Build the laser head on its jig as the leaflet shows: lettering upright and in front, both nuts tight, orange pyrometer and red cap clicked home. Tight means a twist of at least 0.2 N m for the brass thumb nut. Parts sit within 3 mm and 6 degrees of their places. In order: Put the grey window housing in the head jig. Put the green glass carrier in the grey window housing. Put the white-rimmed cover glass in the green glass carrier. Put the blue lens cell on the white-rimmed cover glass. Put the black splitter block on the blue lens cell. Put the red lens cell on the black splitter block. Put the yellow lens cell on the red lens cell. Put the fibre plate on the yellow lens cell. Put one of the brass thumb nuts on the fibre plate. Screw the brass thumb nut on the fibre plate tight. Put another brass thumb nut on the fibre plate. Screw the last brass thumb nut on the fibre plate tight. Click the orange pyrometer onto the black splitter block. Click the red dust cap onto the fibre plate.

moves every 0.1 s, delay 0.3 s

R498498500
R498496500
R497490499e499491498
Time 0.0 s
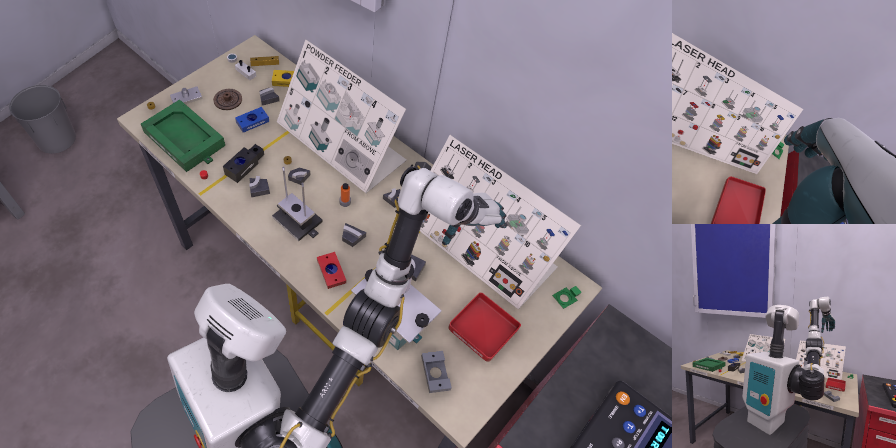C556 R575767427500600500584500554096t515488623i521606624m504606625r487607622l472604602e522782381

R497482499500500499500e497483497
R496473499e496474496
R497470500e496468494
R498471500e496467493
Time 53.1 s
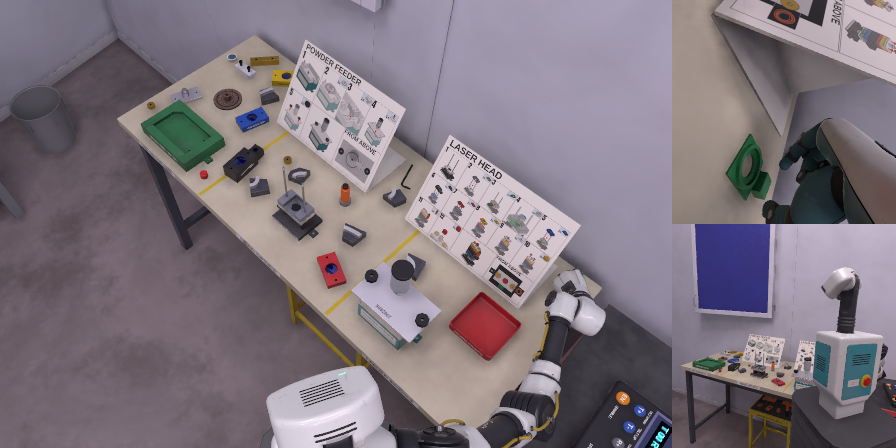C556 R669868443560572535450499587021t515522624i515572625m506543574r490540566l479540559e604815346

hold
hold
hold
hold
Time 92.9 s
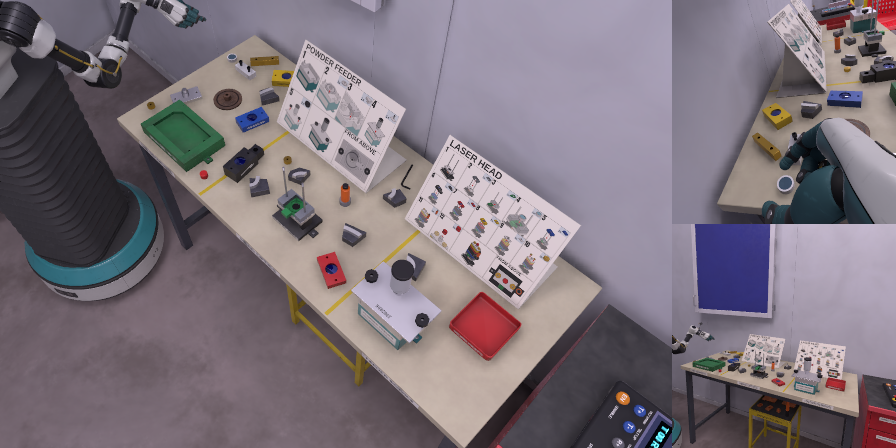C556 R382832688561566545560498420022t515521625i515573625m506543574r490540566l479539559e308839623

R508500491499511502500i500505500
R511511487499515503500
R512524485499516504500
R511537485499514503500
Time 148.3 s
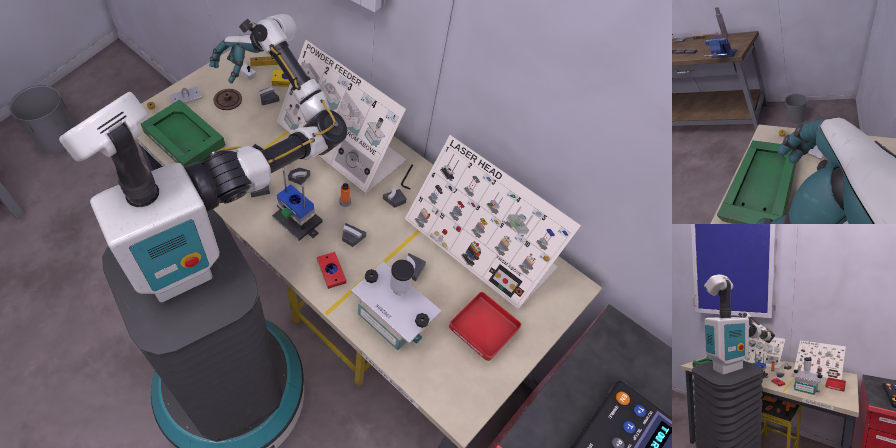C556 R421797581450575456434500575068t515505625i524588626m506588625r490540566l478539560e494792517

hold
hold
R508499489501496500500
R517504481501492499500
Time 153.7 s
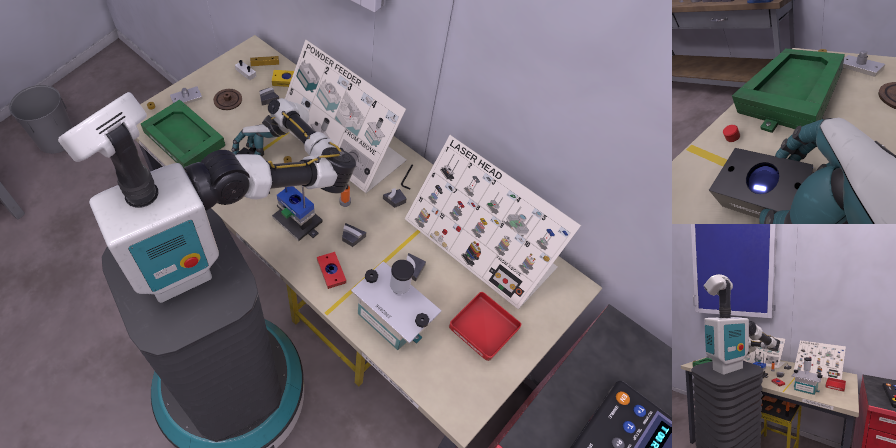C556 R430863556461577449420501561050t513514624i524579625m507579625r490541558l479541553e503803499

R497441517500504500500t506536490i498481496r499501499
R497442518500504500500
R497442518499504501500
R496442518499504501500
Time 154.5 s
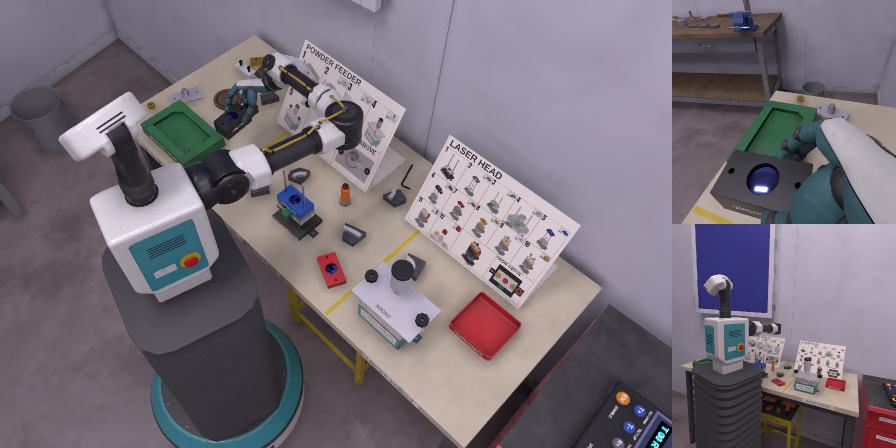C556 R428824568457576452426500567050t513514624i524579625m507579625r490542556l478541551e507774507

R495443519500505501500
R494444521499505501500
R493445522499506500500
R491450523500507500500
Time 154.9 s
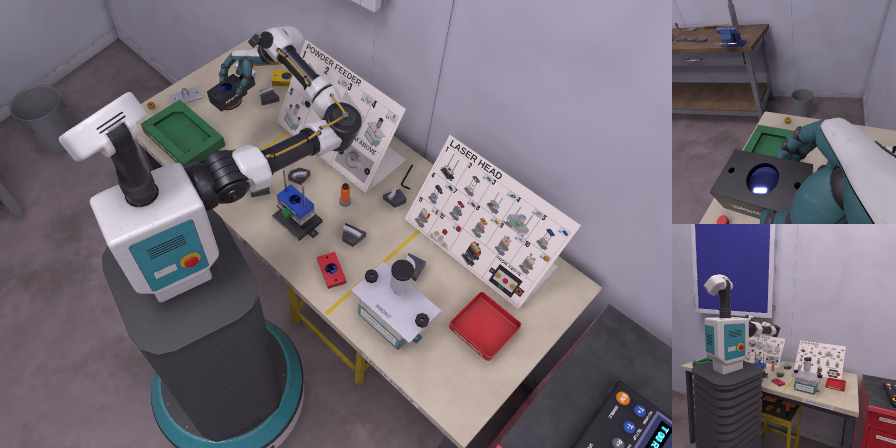C556 R426802576454576455430500572050t515514625i524579625m507579625r490543556l478541551e503781511

R491456523500507501500
R491465522500507501500
R492473518500506501500
R495483510
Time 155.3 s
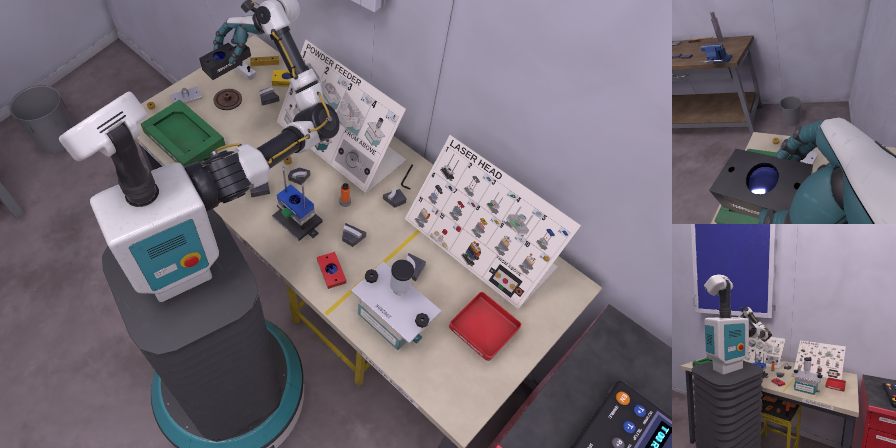C556 R423780587449576459438500578050t515514625i524579625m507579625r490543556l478541551e481791527

R498491503
hold
hold
hold
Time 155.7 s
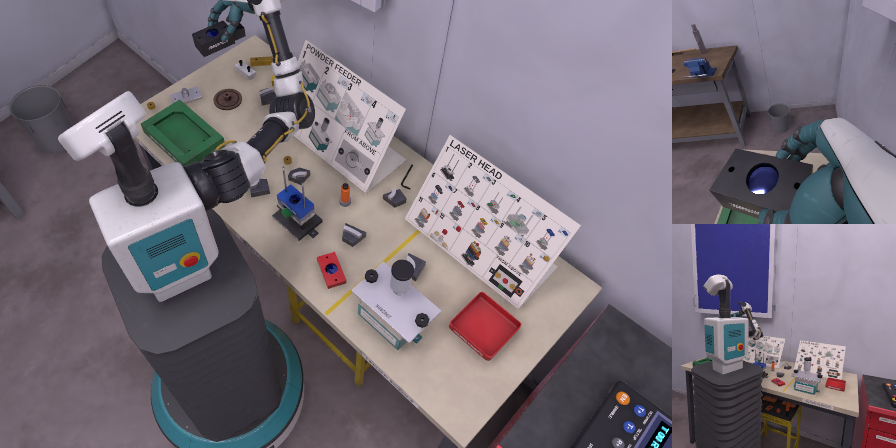C556 R420771594446575462443500582050t515514625i524579625m507579625r490543556l478541551e472789532

hold
hold
R499496497
hold
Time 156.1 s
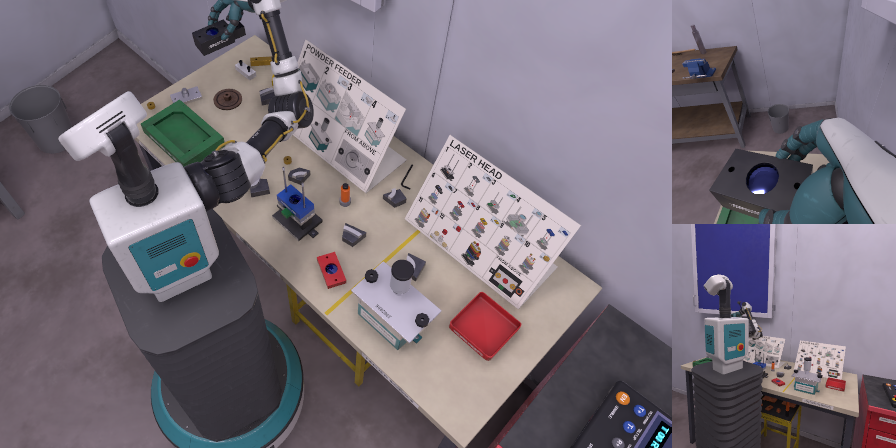C556 R421771594446575462443500582050t515514625i524579625m507579625r490543556l478541551e472789533

hold
hold
B500501498
B498504492
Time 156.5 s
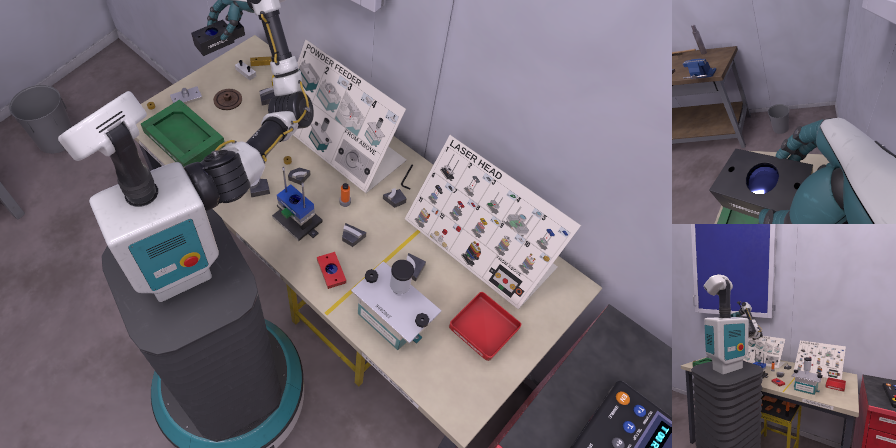C556 R420771594446575463443500582050t515514625i524579625m507579625r490543556l478541551e472789533

Rt504537490 B497508483
B495512474
B493516465
B492520457
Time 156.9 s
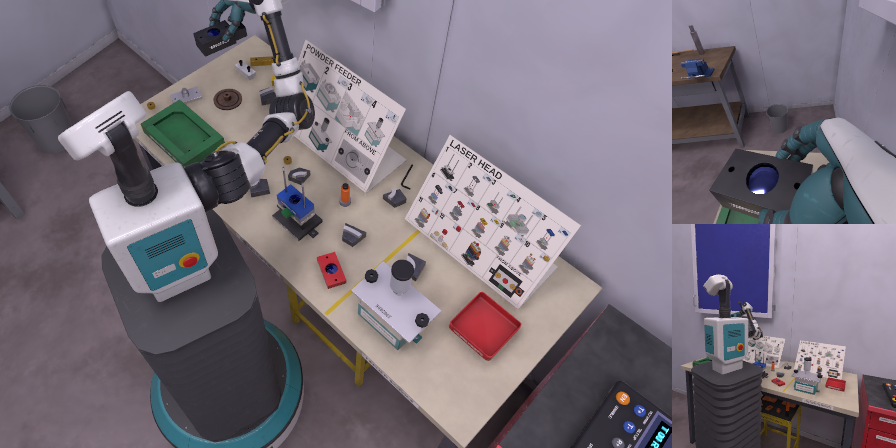C556 R422772593445575463444500583050t515514625i524579625m507579625r490543556l478541551e473789531

R500496497 B492524450
B490527442
B489529437
B489532432
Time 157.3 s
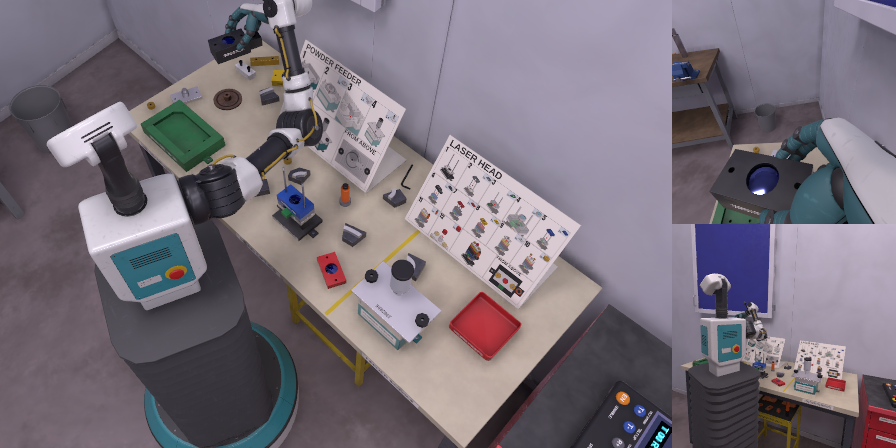C556 R435771582441575470454500589050t515514625i524579625m507579625r490543556l478541551e478789518

B488534428
B487536423
B487537421
B487537420
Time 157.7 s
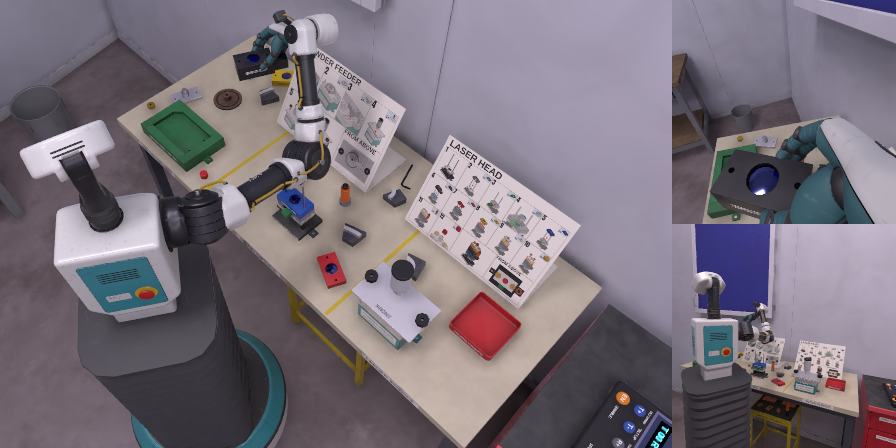C556 R455771562437575482473500596050t514514625i524579625m507579626r490543556l478541551e483789492

B487538420
B487538421
B488537422
B488536424
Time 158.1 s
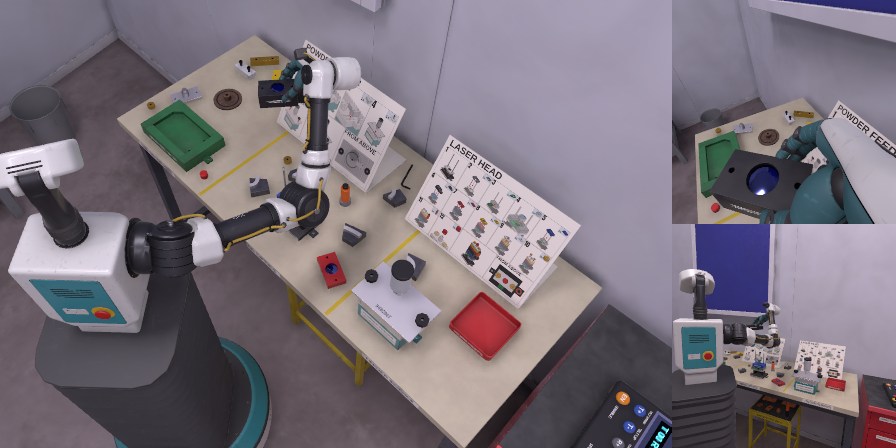C556 R474771529434575500500500600050t514514625i524579625m507579625r490543556l478541551e481789450

B488533429
B489531433
B490528439
B490526445
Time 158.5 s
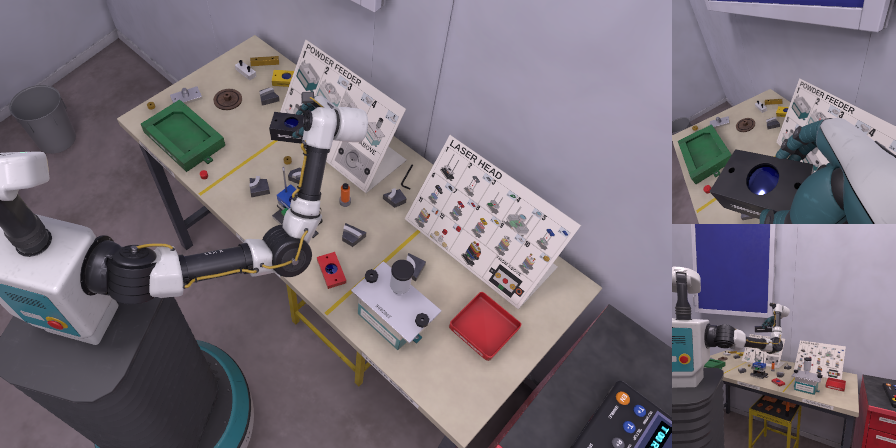C556 R482771498436575515523500597050t514514625i524579625m507579625r490543556l478541551e471789419

B491523452
B493519460
B495515468
B496511476
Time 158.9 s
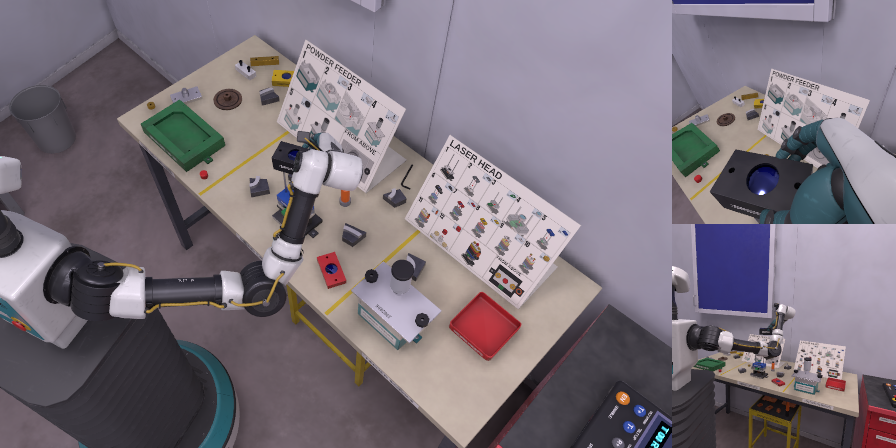C556 R484771474440575526539500592050t514514625i524579625m507579625r490543556l478541551e460789398

B497506485
hold
hold
hold
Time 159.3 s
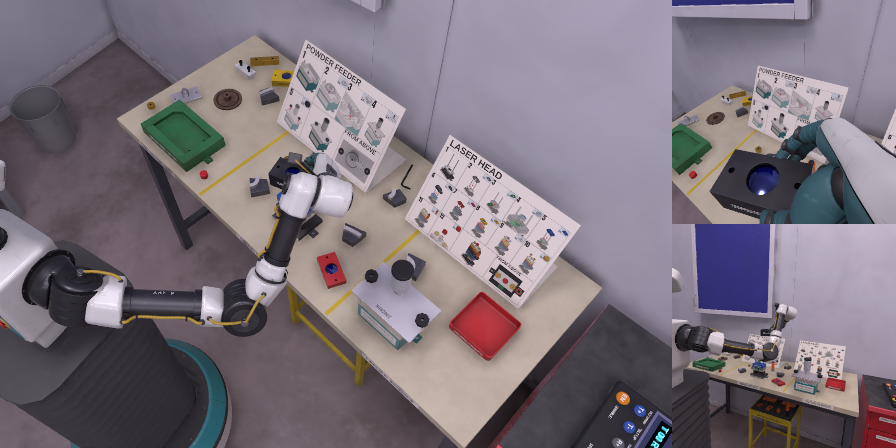C556 R483771464442575530546500589050t514514625i524579625m507579625r490543556l478541551e454789390

hold
hold
hold
hold
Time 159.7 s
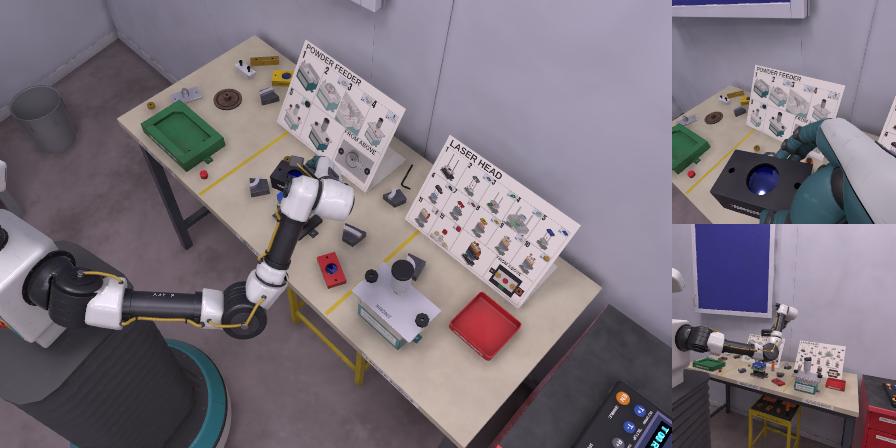C556 R484772463442575531546500589050t514514625i524579625m507579625r490543556l478541551e453789389

hold
hold
R505502511500504500500
R511509523500508500500
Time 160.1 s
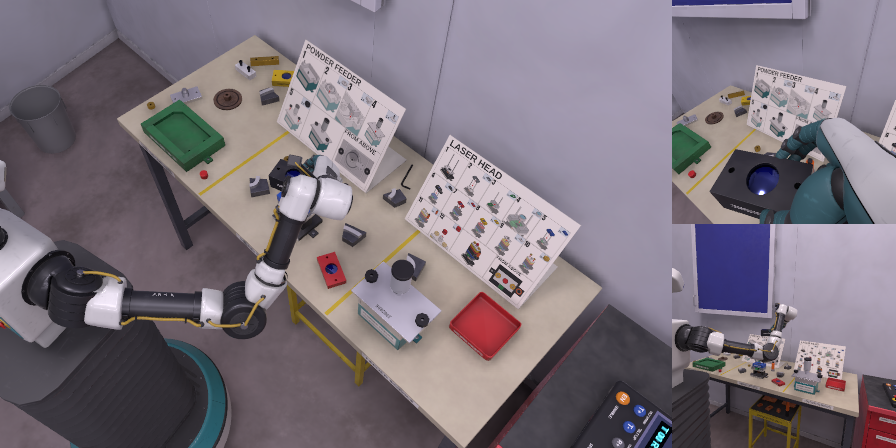C556 R484771463442575531546500589050t514514625i524579625m507579625r490543556l478541551e453789389

R513521534500511501500
R513530538500511501500
R510538537501510500500
R507540534501509500500t506537489m499481494
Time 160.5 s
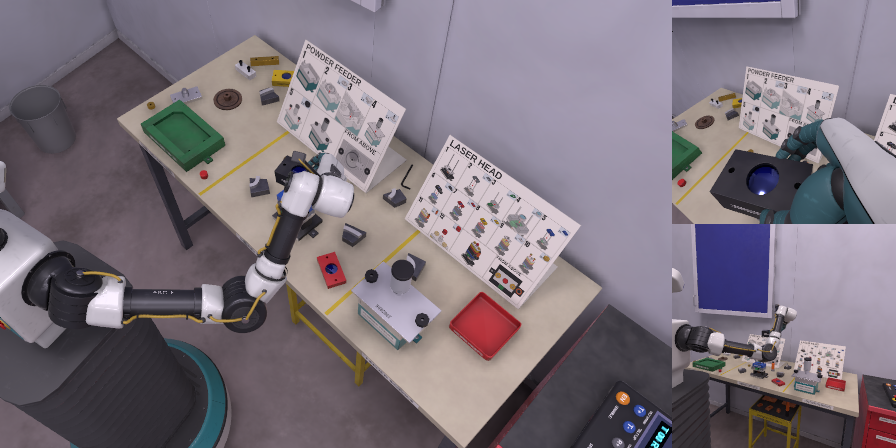C556 R488776471444575536554500584050t514514625i524579625m507579625r490543556l478541551e452792396

R506539528501509500500
R506537523501509500500
R505531517500508500500
R503524513500506500500
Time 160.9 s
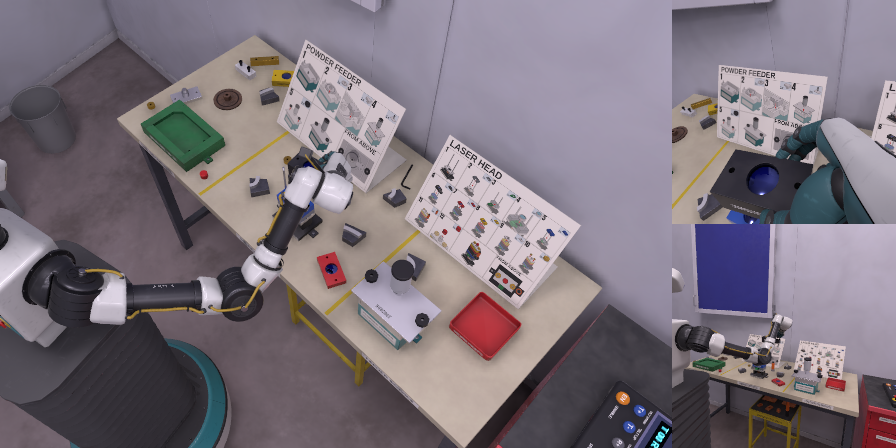C556 R492791484448574542563500577050t515514625i523579625m506579625r490543556l478541551e448799403

R501512507
R499502502
hold
hold
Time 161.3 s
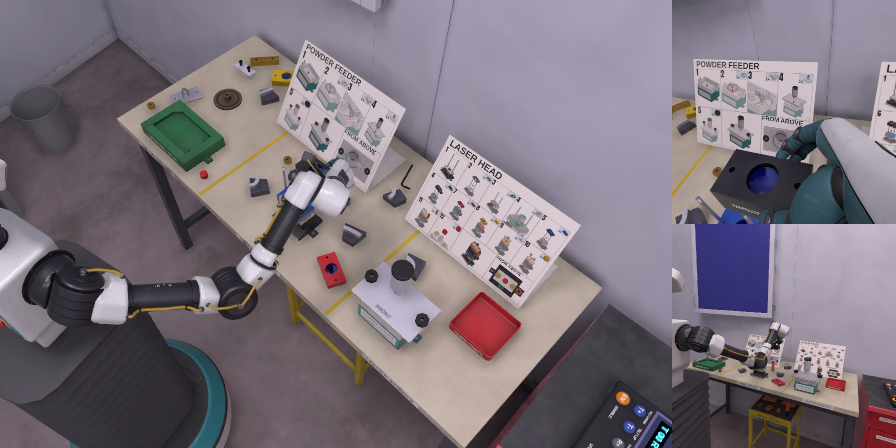C556 R494805492452574547571501571050t515514624i523579625m506579625r490543556l478541551e443807407

hold
hold
R488498505501500501500
R477499510501500502500
R470500513
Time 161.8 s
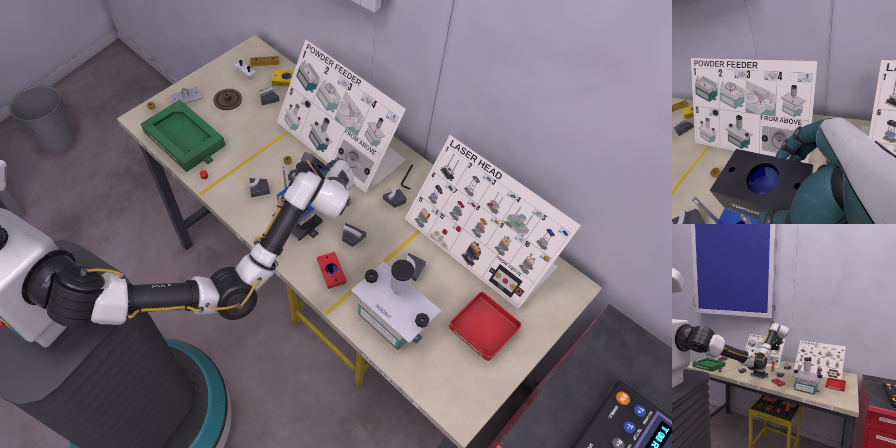C556 R494805492452574547571500571050t515514624i523579625m506579625r490543556l478541551e443807407

R470499513500500502500
R474500511500499503500
R478500509
R485503506501500502500t504537490i499482497
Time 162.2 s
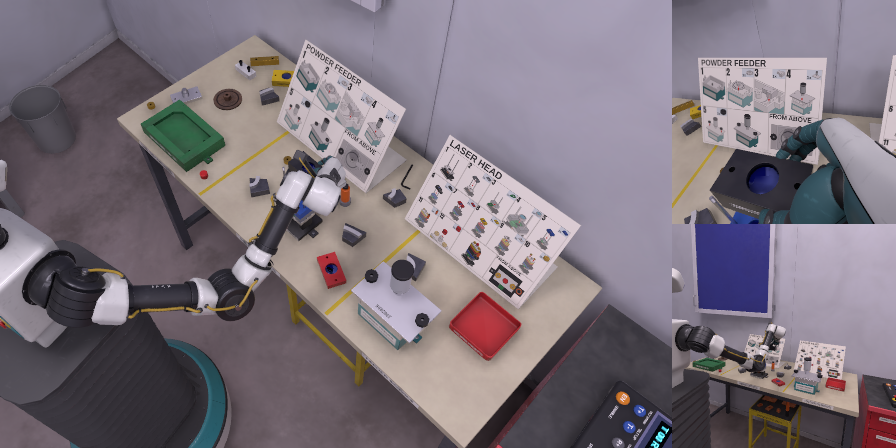C556 R486806496451573548571501571050t515514624i523579625m506579625r490543556l478541551e439812409

R491505503
R496502501
hold
R498496499
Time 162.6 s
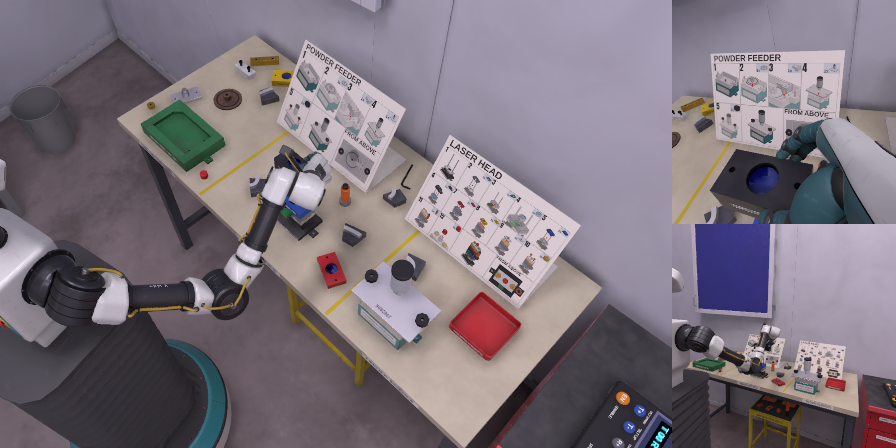C556 R478808499449571548570503571050t515514624i523579625m506579625r490543556l478541551e436816410

hold
hold
hold
hold
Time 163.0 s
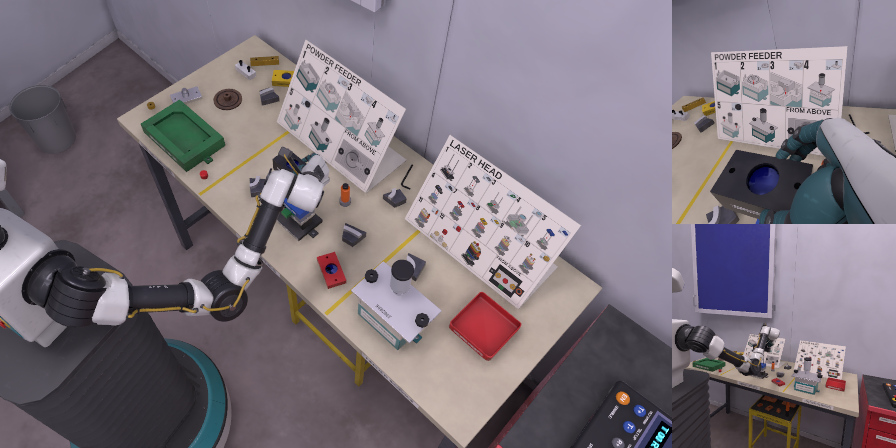C556 R478809500448571548570503571050t515514624i523579625m506579625r490543556l478541551e435816410

R499496499
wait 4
R499497499500501501500
R499499499500501502500
R498501499
R498502499
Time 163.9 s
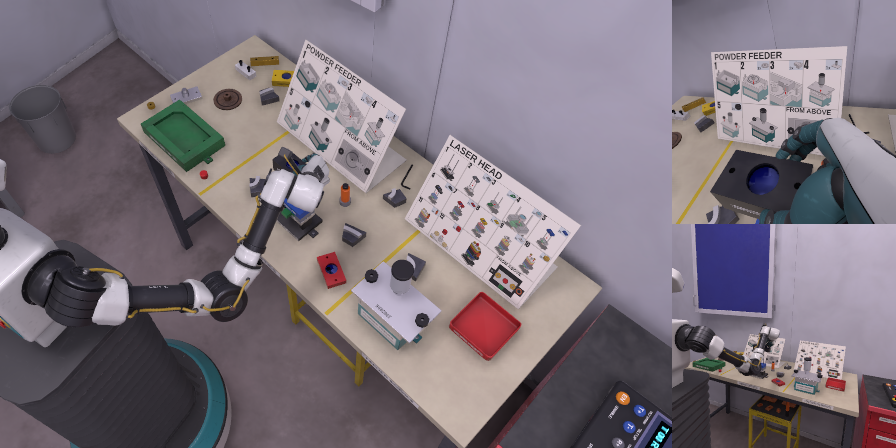C556 R478809500448571548571504571050t515514624i523579625m506579625r490543556l478541551e436816410

R499502499
R500502499
R500502499
R500502499
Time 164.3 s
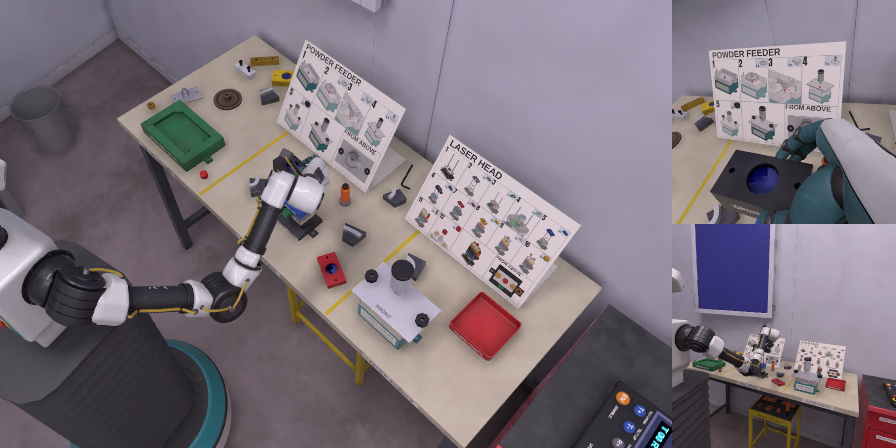C556 R478811500448570548571505570050t515514624i523579625m506579625r490543556l478541551e435817409

R498502499500500498500
R496501499500500496500
R495500499500500495500
hold
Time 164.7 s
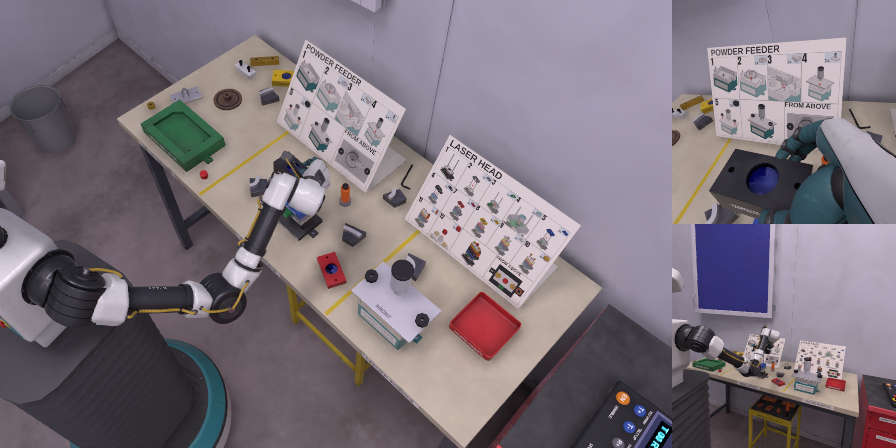C556 R478813500448571548571504570050t515514624i524579625m506579625r490543556l478541551e435817409

hold
R498496499
hold
hold
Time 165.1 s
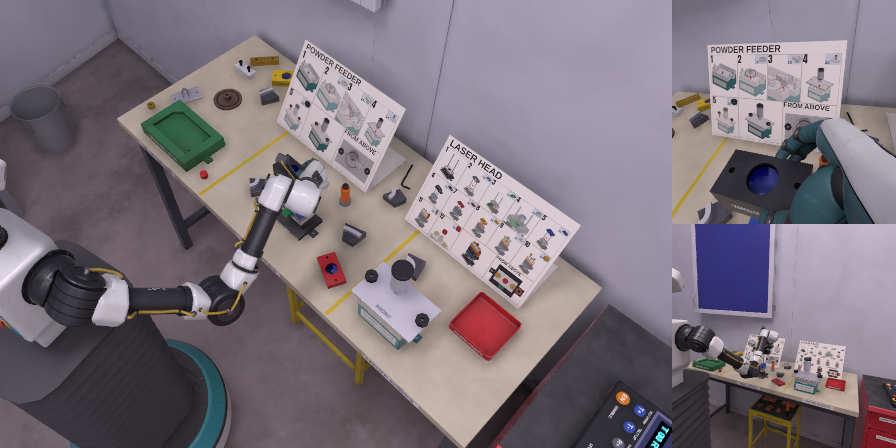C556 R478814500451573548571501570050t515514624i524579626m506579625r490543556l478541551e434819409

hold
R499508499
R499521499
R498532499
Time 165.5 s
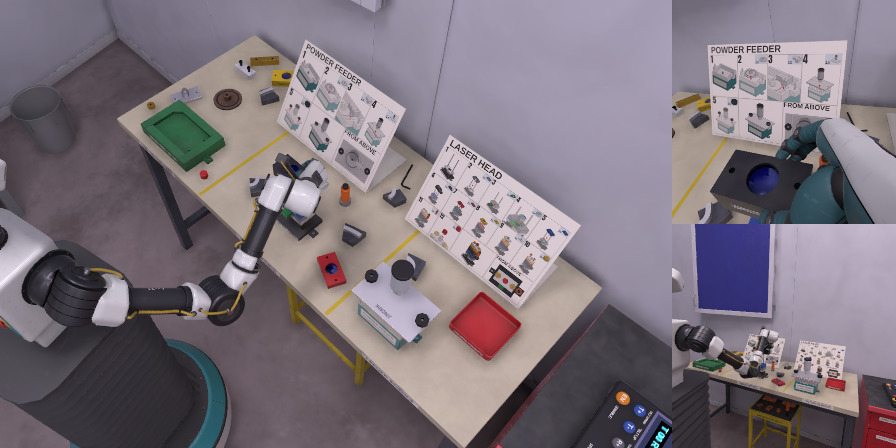C556 R478814500451573548571501570050t515514624i524579626m506579625r490543556l478541551e434819409

R499534499
R499533499
R498528499
R498520499500500499500
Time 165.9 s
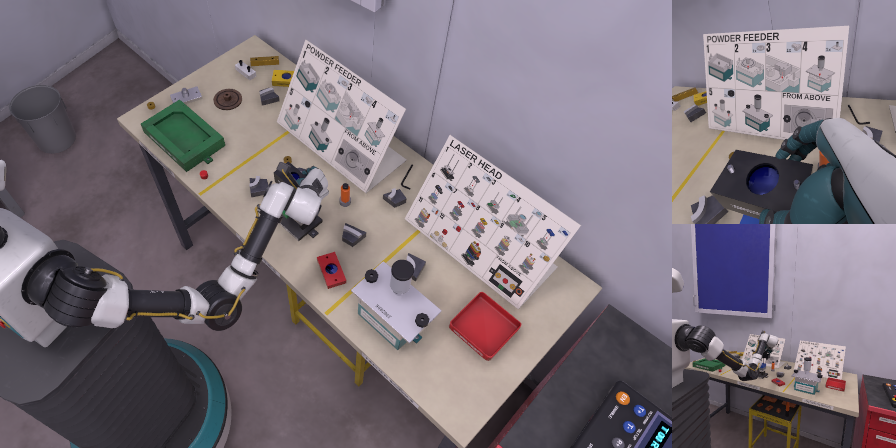C556 R478826500451573548571501571050t515514624i524579626m506579625r490543556l478541551e431823406

R498513499
R498505499
hold
hold
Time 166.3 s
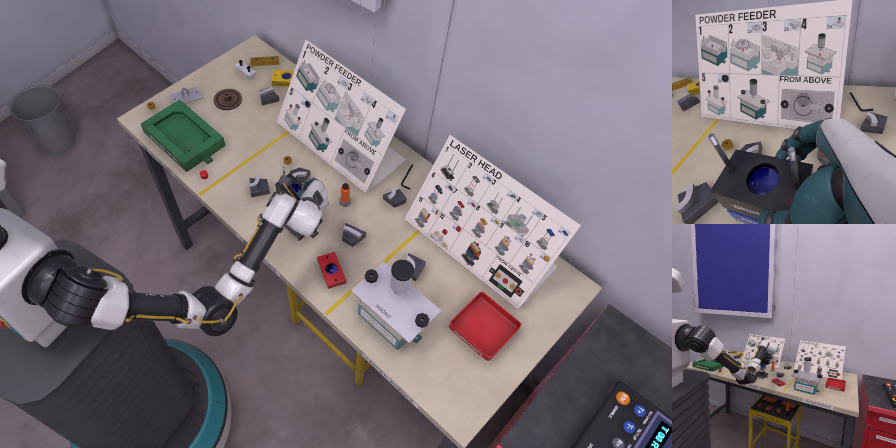C556 R477837500451573548571501571050t515514624i524579626m506579625r490543556l478541551e428826405

R498498499t503528494i499486498m500486497
Rt501510499i500495499m500495499
Rt500499500i500501500m500501500
Rt500497500i500503500m500503500
Rt500495500i500505500m500504500
Rt501488500i500512500m500511500r500498503l500499501
Rt501492500i500509500r500499503l501498505
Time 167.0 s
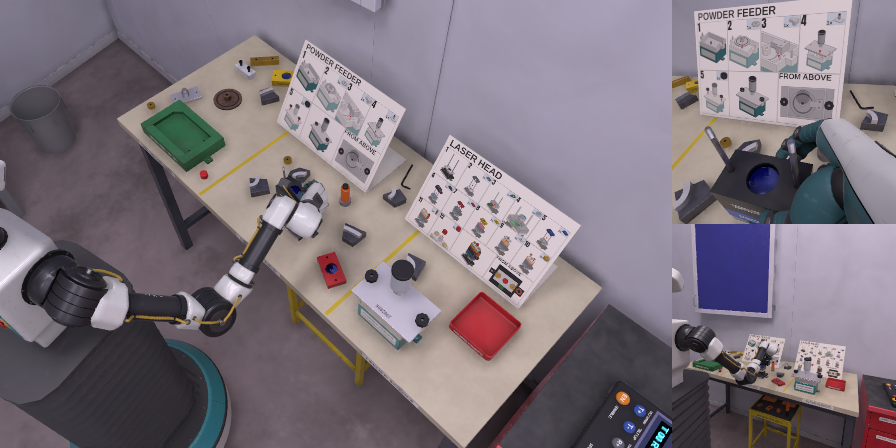C556 R477838499452573548571501571052t514513625i524580625m506580625r490543556l478541551e428826405

Rt500496500i500503500m500504500r500498507l500499504
Rt500501500r500499504l500499503
Rt500502500l500500502
Rr500500502
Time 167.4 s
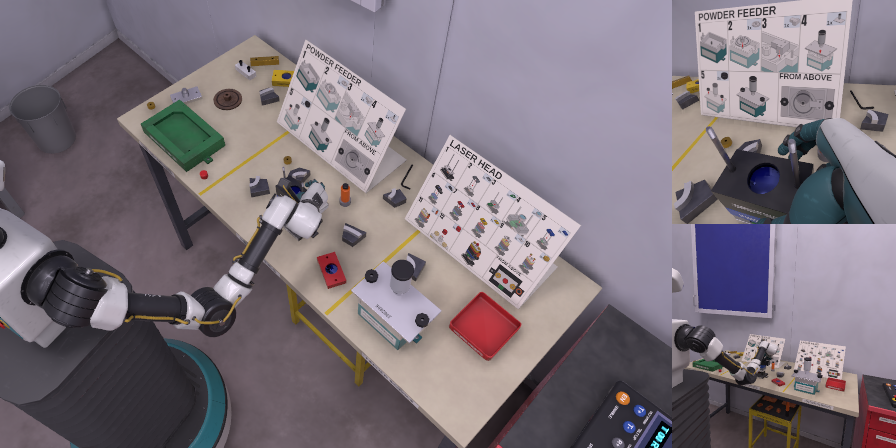C556 R477838499451573548571501571073t515503625i524591626m506591626r490542559l478540554e428826405

Rl501500502
R500497499r500500502
R504490495r500500502l500500502
R509482489500501499500l500500502
R514479478499503498500
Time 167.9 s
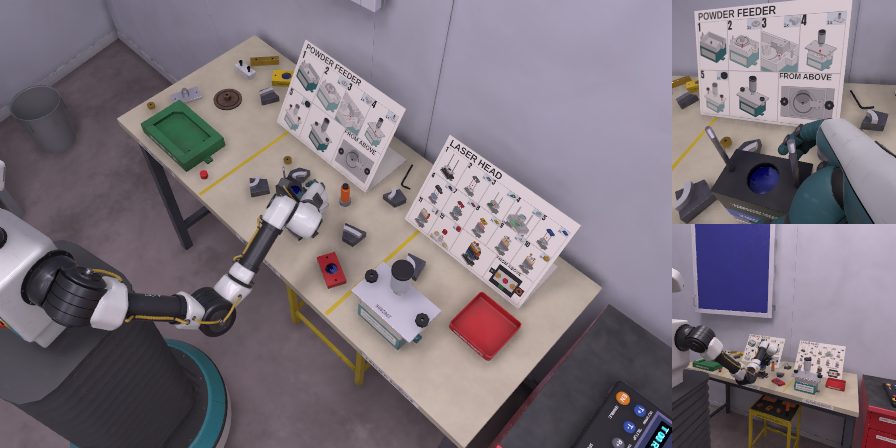C556 R477838499451573548571501571069t515505625i524589626m506589626r490541564l478540557e428826405

R518482469497505497500r500499501
R519493461494508495500
R518504457491511493500
R517511455490513492500
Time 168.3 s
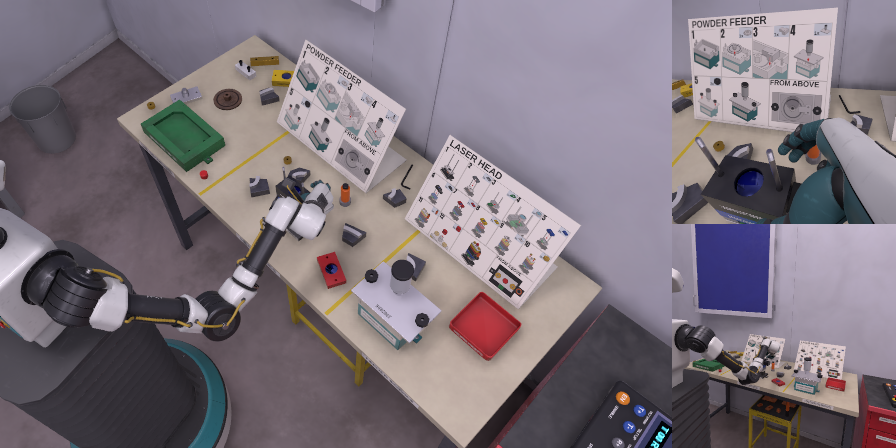C556 R483832492455575548574500568069t515505625i524589626m506589626r490541565l478539559e433824398

R517511456490513493500
R518511456490513493500
R518512456489513494500
R518514457489513494500
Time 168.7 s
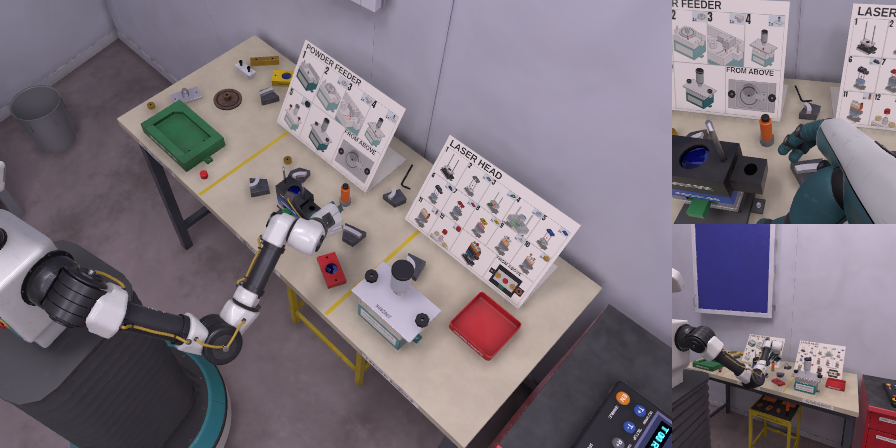C556 R491835476469584545583500556069t515505625i524589626m506589626r490540566l478539559e434824386

R517516459490512495500
R511523471493509497500
R506531483495505498500
R501533494
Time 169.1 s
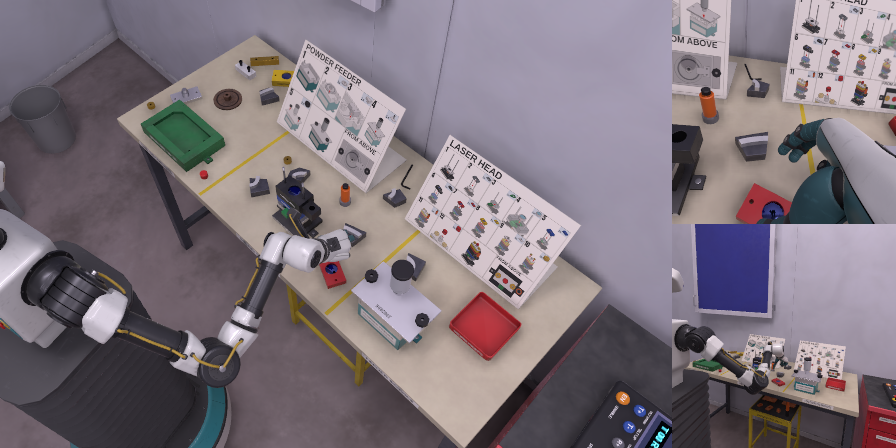C556 R501842456485592536592500538069t515505625i524589626m506589626r490540566l478539559e435821369

R500528499
R499516500
R499505500500501500500
hold
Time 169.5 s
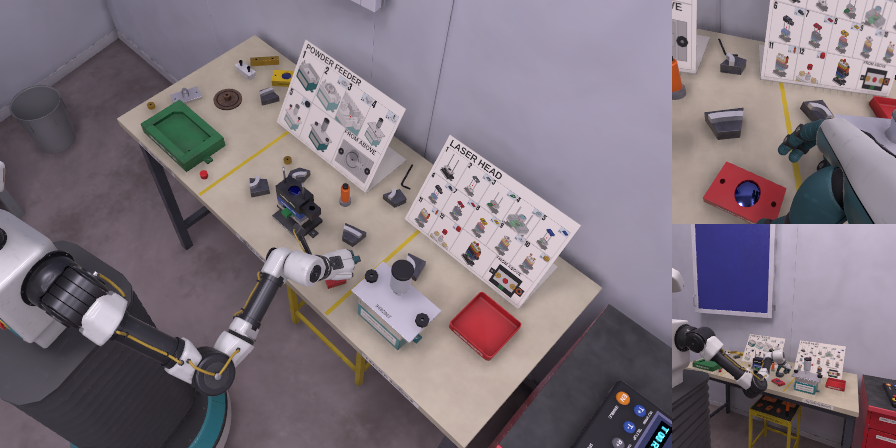C556 R503854451488594532594500534069t515505625i524589626m506589626r490540566l478539559e431824368

hold
hold
hold
R499499501
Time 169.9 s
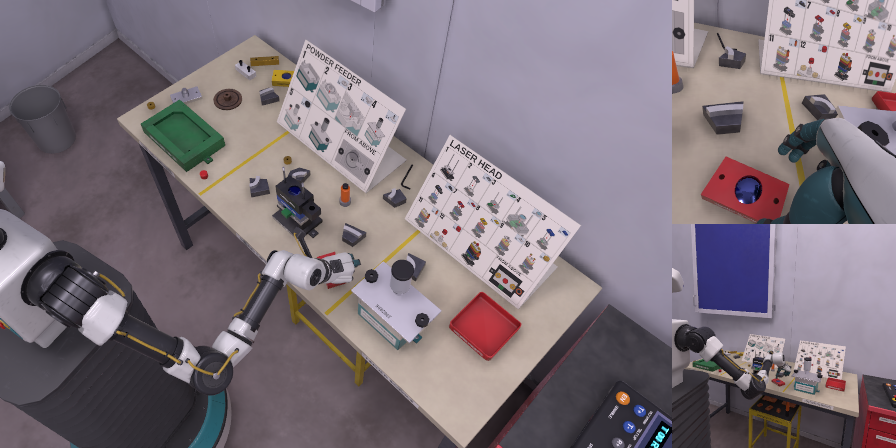C556 R503856451488594532594500533069t515505625i524589626m506589626r490540566l478539559e430825369

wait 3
R498510503
R498522505
R497527506
R497524506
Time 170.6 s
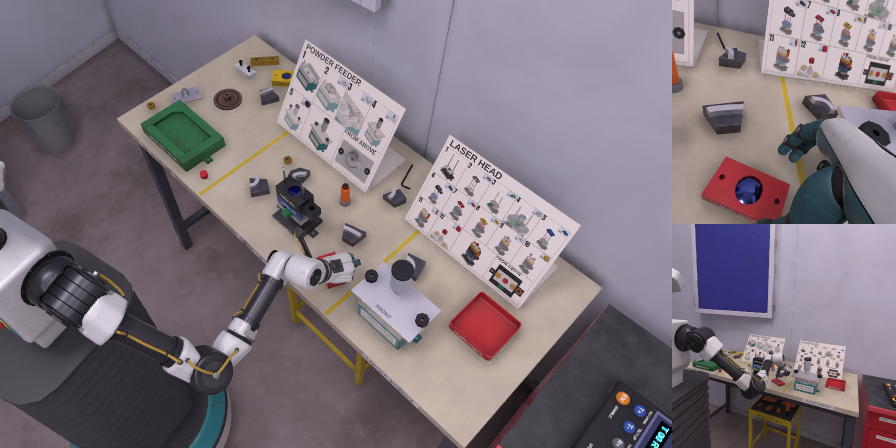C556 R503857452489594532594500534069t515505625i524589626m506589626r490540566l478539559e430826370

R497519504
R498514503
R498507501
hold
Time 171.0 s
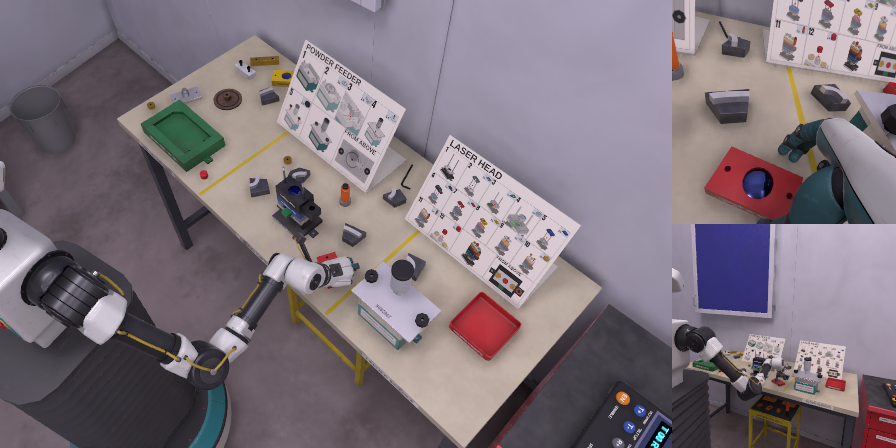C556 R502866454488594532594500534069t515505625i524589626m506589626r490540566l478539559e426830374

hold
Rm500499500
hold
hold
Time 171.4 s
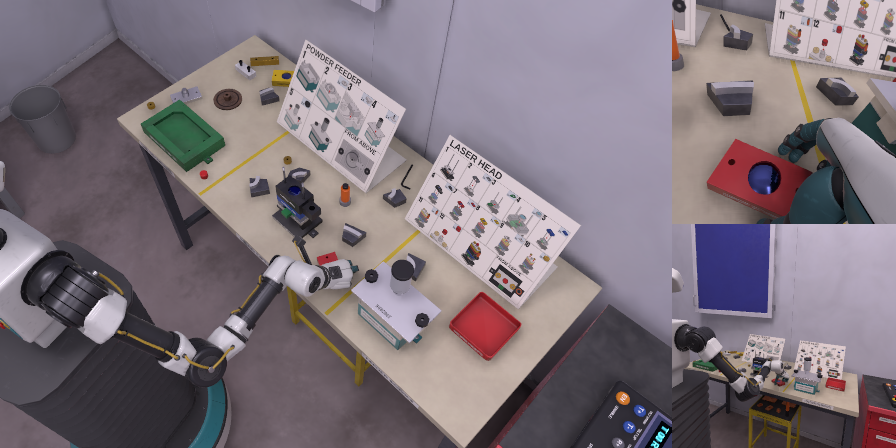C556 R502870454488594532594500534069t515505625i524589626m506589625r490540566l478539559e425832375

hold
R499499500
hold
Rm499498500
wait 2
Rt500504500i500496500m500495500
hold
Rt500504500i500496500m500495500
Rt500504500i500496500m500495500
Rt500504500i500496500m500495500
Rt500504500i500496500m500495500
Rt500504500i500495500m500495500
Rt500504500i500495500m500495500
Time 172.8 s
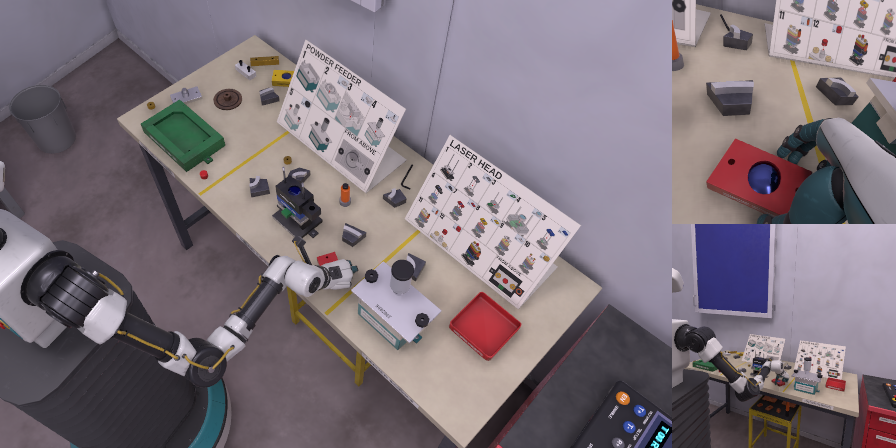C556 R502870454489594532594500534060t515509625i524584626m506584625r490540566l478539559e425832375

Ri500498500m500498500
Rt501515498i499494499m499494499r500501498l501500498
Rt501526495i499489498m499489497r500500497
Rt502528495i499487498m499487497l501501497
Rt502528494i499485498m499485497r500500497
Ri499484498r500500497l501500498
Rl500500498
Rr500500497l500500498
hold
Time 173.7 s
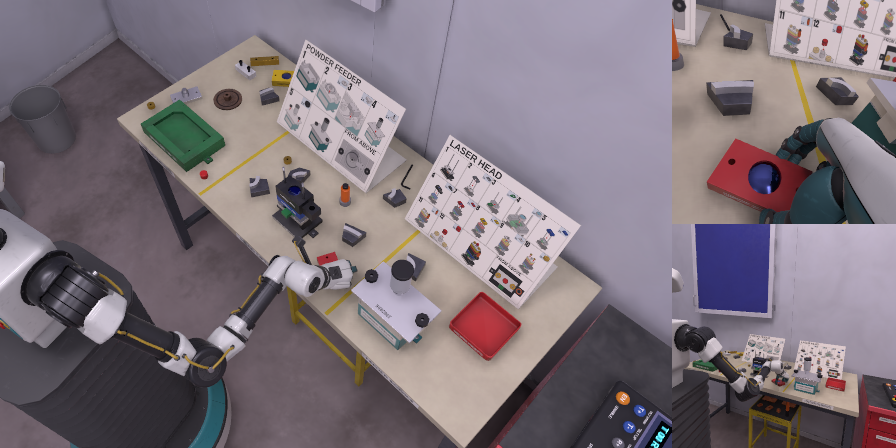C556 R502870454489594532594500534050t515514624i524579625m506580625r490540562l479540556e425832375

R499497500r500501497l500501498
R499488500
R499475501500499500500
R498460504r500501498l500501498
R497450507500498500500
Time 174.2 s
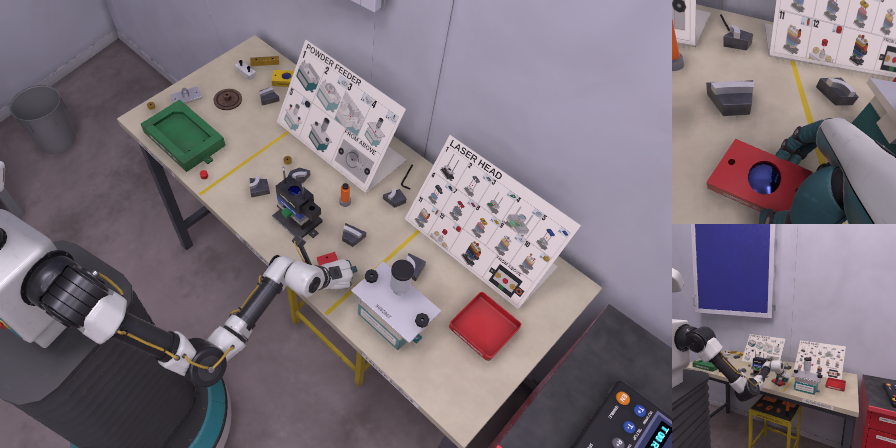C556 R502870454489594532594500534050t515514624i524579626m506579625r490540559l479541554e425832375

R497445510500497500500
R498444511501496500500i499485497m500486496r499501499
R497443511501496500500
R496443511500496500500
